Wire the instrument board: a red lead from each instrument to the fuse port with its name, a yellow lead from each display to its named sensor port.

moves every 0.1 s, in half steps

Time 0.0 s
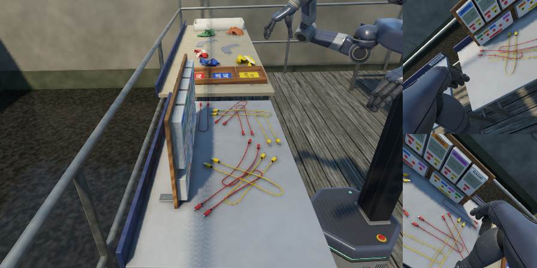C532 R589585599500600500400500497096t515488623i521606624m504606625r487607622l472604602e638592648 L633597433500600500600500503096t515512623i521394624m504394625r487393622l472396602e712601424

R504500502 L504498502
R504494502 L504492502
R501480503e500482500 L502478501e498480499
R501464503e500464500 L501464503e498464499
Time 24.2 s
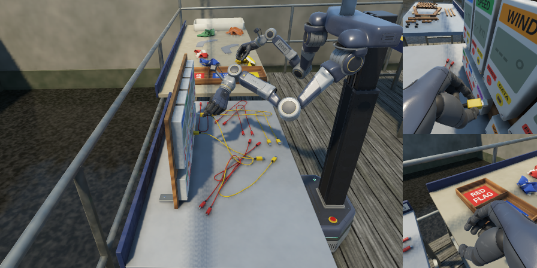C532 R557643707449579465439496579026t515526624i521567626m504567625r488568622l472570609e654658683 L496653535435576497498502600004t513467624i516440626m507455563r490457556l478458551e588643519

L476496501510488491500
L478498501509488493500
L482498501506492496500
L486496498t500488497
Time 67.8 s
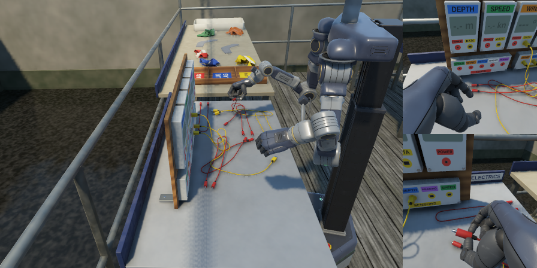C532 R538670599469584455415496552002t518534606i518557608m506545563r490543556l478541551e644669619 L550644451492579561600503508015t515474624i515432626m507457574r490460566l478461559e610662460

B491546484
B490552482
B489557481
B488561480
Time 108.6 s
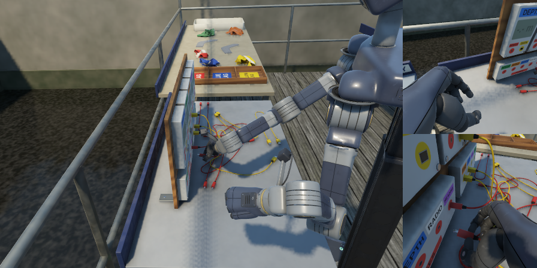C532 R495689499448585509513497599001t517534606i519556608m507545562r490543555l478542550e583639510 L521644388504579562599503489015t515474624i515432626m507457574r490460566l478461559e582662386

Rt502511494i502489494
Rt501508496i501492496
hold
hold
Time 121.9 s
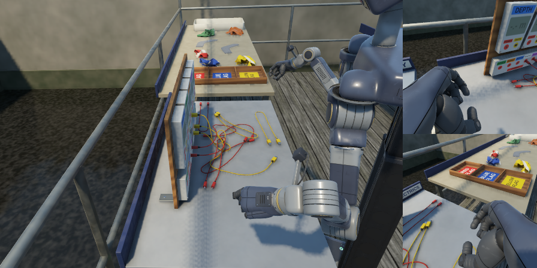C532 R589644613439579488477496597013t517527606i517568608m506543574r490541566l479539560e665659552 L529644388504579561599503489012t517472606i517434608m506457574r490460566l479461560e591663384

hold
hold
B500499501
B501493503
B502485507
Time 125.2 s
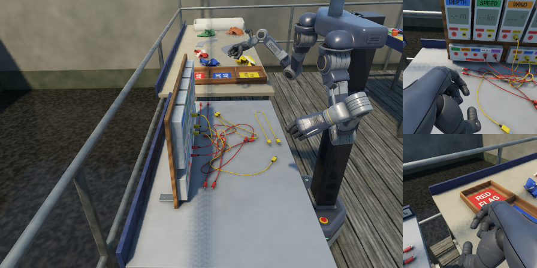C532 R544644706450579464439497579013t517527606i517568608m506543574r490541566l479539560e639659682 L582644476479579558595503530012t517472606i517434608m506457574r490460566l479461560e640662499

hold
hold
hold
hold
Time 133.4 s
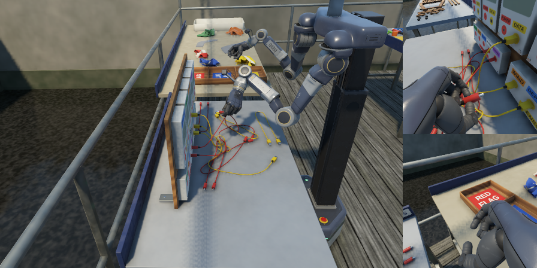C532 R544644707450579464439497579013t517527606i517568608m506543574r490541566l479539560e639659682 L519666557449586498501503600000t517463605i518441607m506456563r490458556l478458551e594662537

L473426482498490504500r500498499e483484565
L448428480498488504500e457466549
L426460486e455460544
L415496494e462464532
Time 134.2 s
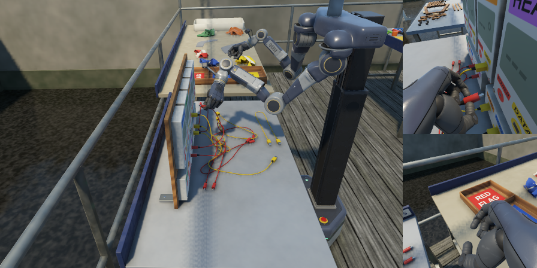C532 R544644707450579464439497579013t517527606i517568608m506543574r490541566l479539560e639659682 L496657555447585494493503600000t517463605i518441607m506455563r490457556l478458551e583652552

Lt502488494i502512494
Lt501493497i501507496m500500499l500500499
hold
L501502498500502500500t501493497
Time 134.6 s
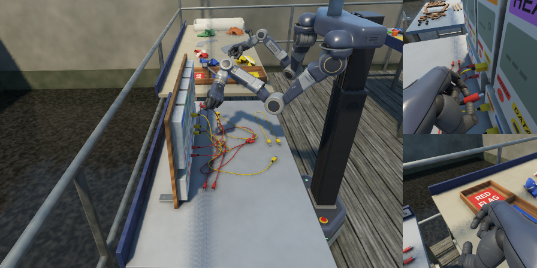C532 R544644707450579464439497579013t517527606i517568608m506543574r490541566l479539560e639659682 L496658555447585494494503600001t517463606i518440608m506455562r490457555l478458550e583652552

L491504501500504500500
L482506501500504500500
L477506503500506500500
L477506503500506500500
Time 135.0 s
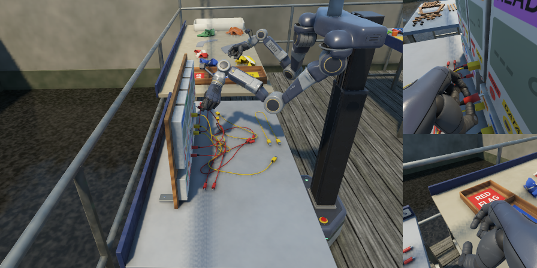C532 R544644707450579464439497579013t517527606i517568608m506543574r490541566l479539560e639659682 L492659556447585496498503600001t517463606i518440608m506455562r490457555l478458550e582651552

L480502500
L486500498
L490500498
L494498499
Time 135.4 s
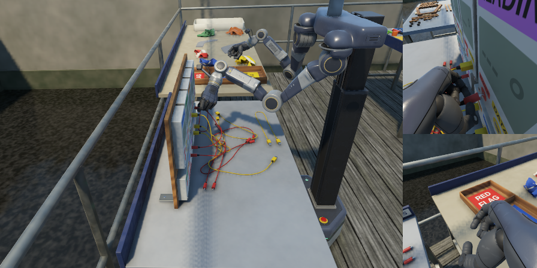C532 R544644707450579464439497579013t517527606i517568608m506543574r490541566l479539560e639659682 L489660556447585496498503600001t517464606i518440608m506455562r490457555l478458550e580649552

L498494499t501492496m500500501l501500501
L501492498t501493496i501507497
L501490498t501492496i501508496
L501492498t501490495i502510495
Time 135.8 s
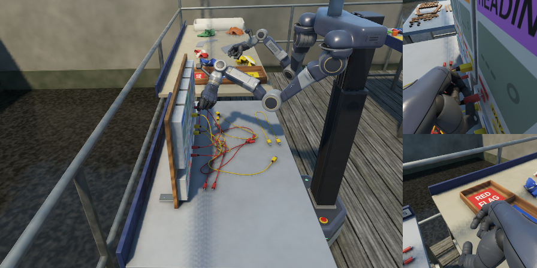C532 R544644707450579464439497579013t517527606i517568608m506543574r490541566l479539560e639659682 L488659556447585496498503600001t517463606i518440608m506455563r490456556l478458551e579648552

L498494499t502489494i503511494
L496494498t502487493i503513493
Lt502486492i502515492
L497496501499502502500t503485491i501516491
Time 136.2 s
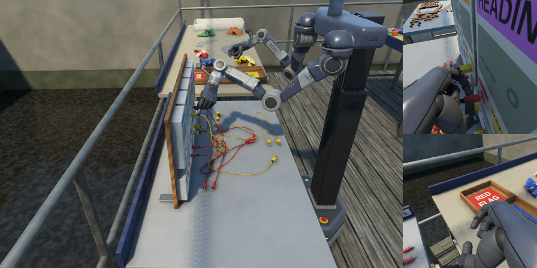C532 R544644707450579464439497579013t517527606i517568608m506543574r490541566l479539560e639659682 L488658555447585496498503600000t517462605i522440608m506455563r490456556l478458551e579648552

hold
hold
hold
hold
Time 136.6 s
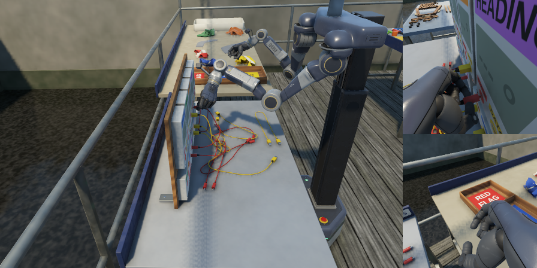C532 R544644707450579464439497579013t517527606i517568608m506543574r490541566l479539560e639659682 L488658556447585496498504600000t517463605i518440608m506455563r490456556l478458551e579648552

L496496498500500500500
L494496499t505478485i505521486
L491494501t506475482i506524483
L488496502i506524482
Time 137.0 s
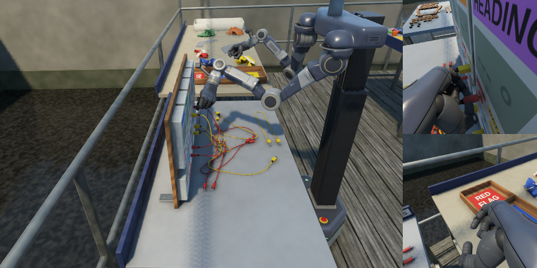C532 R544644707450579464439497579013t517527606i517568608m506543574r490541566l479539560e639659682 L487658556447585496498504600000t516462605i518440607m506455563r490456556l478458551e578647553

L486496503
L486496503
L486494503
L485494504
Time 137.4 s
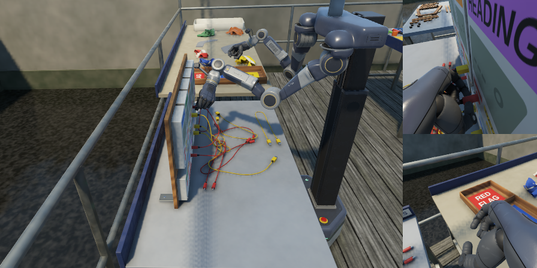C532 R544644707449579464439497579013t517527606i517568608m506543574r490541566l479539560e639659682 L486658556448585495498504600000t515462605i518440607m506455563r490456556l478458551e577645553

L485494504
hold
hold
L494498499t503487492i503514492
L501500498t501500500i500501500
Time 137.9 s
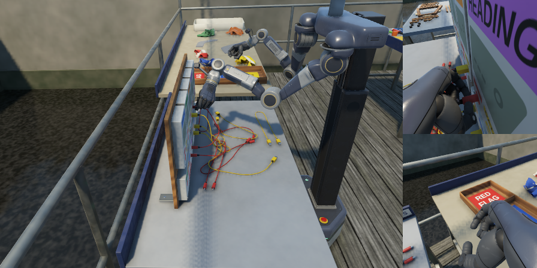C532 R544644707450579464439497579013t517527606i517568608m506543574r490541566l479539560e639659682 L486658556447585496498504600000t515462605i518440607m506455563r490456556l478458551e577646553

L503498499t500501500i500499500
L501494498t500503500i499498500
L507480499t500504501i500498499
L519464497t500509501i499494499m500501503r500501502l500501501
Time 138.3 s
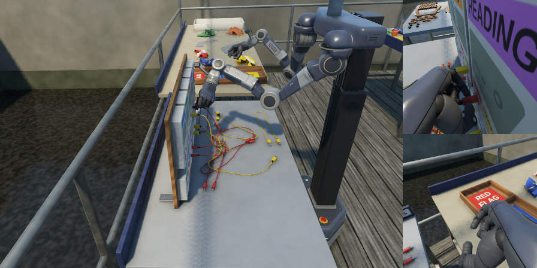C532 R544644707450579464439497579013t517527606i517568608m506543574r490541566l479539560e639659682 L486656556447585496498504600004t515465605i518437608m506455563r490456556l478458551e577646553

L540456498t501509502i499494500m500501507r500504504l501503503
L556456496t501507501m500502507r500501504l500502505
L563464494m500500506r500502504
L559474495m500500505r500501506l500500502
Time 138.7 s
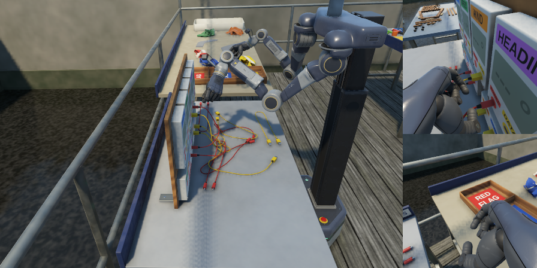C532 R544644707450579464439497579013t517527606i517568608m506543574r490541566l479539560e639659682 L497647556447584496499504600015t516474607i517431608m506457570r490459560l478461555e580649552

L535488495t501501499r500501505l501500502
L512496497r500499503
Lt501501500m500500501r500500502l500500502
Lr500500501l500500502
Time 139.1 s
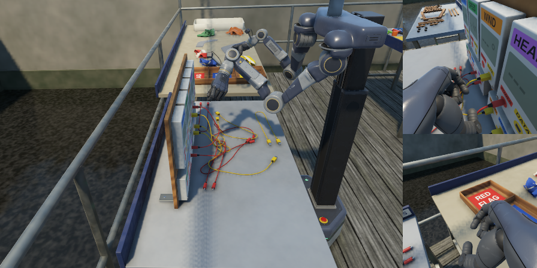C532 R544644707450579464439497579013t517527606i517568608m506543574r490541566l479539560e639659682 L501645555447585496499504600016t517475606i517431608m506457574r490460565l479461557e581650552

hold
Lt500502504i499496506
Lt501511513i498485515
Lt500525517i498472516
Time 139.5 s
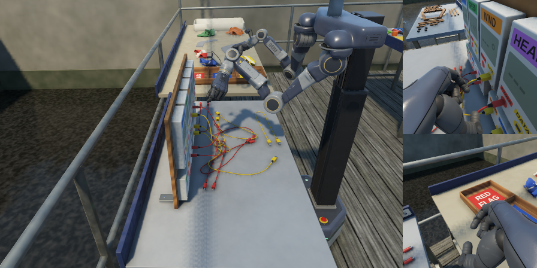C532 R544644707450579464439497579013t517527606i517568608m506543574r490541566l479539560e639659682 L501645555447585496498504600029t518482616i515420620m506457574r490460566l478461559e581650552

Lt499532511i500470508
Li501482501l500500501
Lt498512500i501493499
Lt498505499
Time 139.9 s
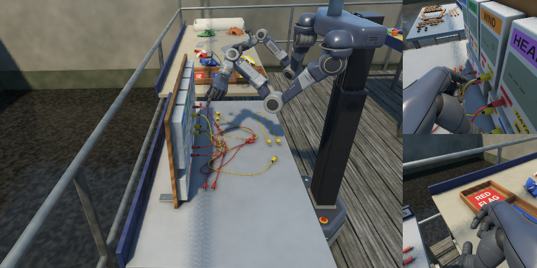C532 R544644707450579464439497579013t517527606i517568608m506543574r490541566l479539560e639659682 L501645555447585496498504600070t516511623i515395624m506457574r490460566l478461560e581650552

hold
L503498499t500493501i500504501
L504498506500508500500t500485502i499512501
L509500515499516502500t500486501i499512500
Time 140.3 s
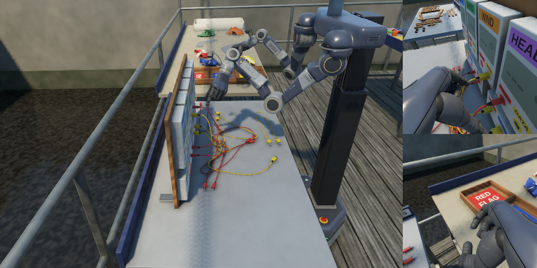C532 R544644707450579464439497579013t517527606i517568608m506543574r490541566l479539560e639659682 L501645557447585498502504600056t515503625i515406626m506457574r490460566l478461560e582651552

L513500521501526503500i500508499
L515500526501532503500i500509499
L515500530500534504500t500497498i500512500
L516502533502536505500t500490499i500513500
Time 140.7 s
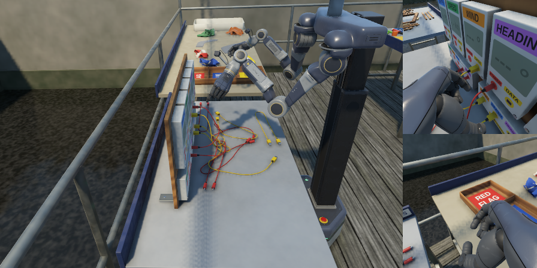C532 R544644707450579464439497579013t517527606i517568608m506543574r490541566l479539560e639659682 L504646564445583511526504596042t515494624i515419625m506457574r490460566l478461560e587655550

L516504535503538503500t500488500i500512500
L517504536503538503500t500488500i500510500
L517506538502536505500t500489500i500505500
L517508538502536505500t500491500i500503500
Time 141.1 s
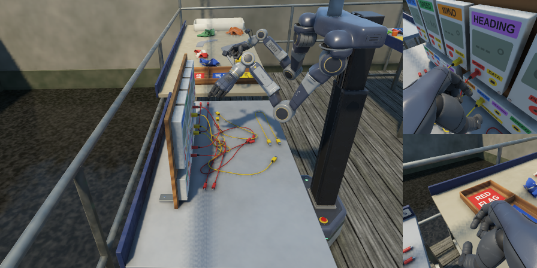C532 R544644707450579464439497579013t517527606i517568608m506543574r490541566l479539560e639659682 L507647573448581527552504586021t515479624i515429625m506457574r490460566l478461560e593660547

L517510538503538503500t501491499i502512498m500500499r500500499l501500499
L516512535504538502500t500500501i500502500m500499500r500499500l501500500
L513516532503536503500t501493499i501507499m500499500r500500499
L512520527503536503500t500501501i499495501m500500501r500500501
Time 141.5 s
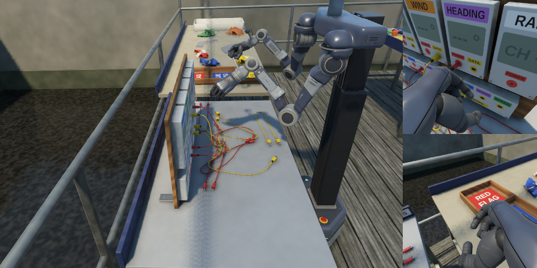C532 R544644707450579464439497579013t517527606i517568608m506543574r490541566l479539560e639659682 L511650582457580542573504568012t516473624i516436625m506456574r490460566l479461559e599664544

L511524524504538502500
L510528522506536502500
L510538522506536502500
L509548519506536502500
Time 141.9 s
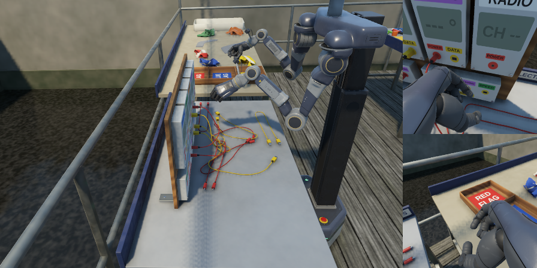C532 R544644707450579464439497579013t517527606i517568608m506543574r490541566l479539560e639659682 L513658588469578555589503545016t515475625i515432625m506456575r490460566l479461560e606667540

L510560517506538502500
L510570517504538502500
L507582518504536502500
L507590520504534502500
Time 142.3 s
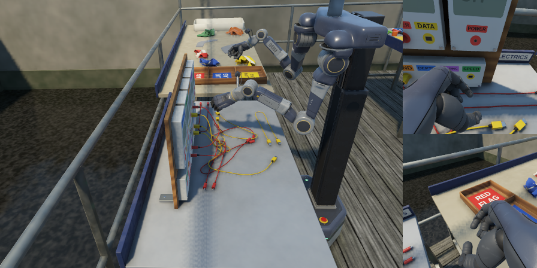C532 R544644707450579464439497579013t517527606i517568608m506543574r490541566l479539560e639659682 L515674593486576564598503518017t515475625i515432625m506456575r490460566l479461560e614670536

L507590525504530502500
L507584529504524502500
L505564528502514501500
L503544523
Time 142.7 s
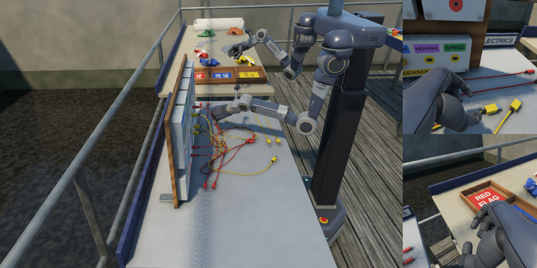C532 R544644707450579464439497579013t517527606i517568608m506543574r490541566l479539560e639659682 L516691599495574567600504504017t515475625i515432625m506456575r490460566l479461560e616670535

L501520513
L501506503
hold
hold
L498508521500502500500
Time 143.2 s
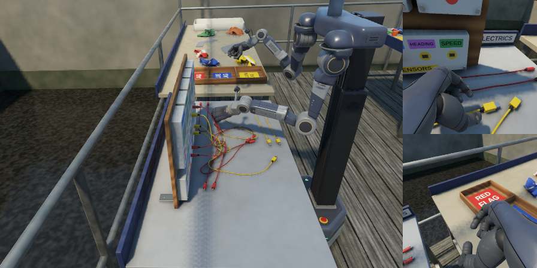C532 R544644707450579464439497579013t517527606i517568608m506543574r490541566l479539560e639659682 L516693600495574567600504504017t515475625i515432625m506456575r490460566l479461560e616670535

L495520543
L497530542500502500500
L499536528
L500532515
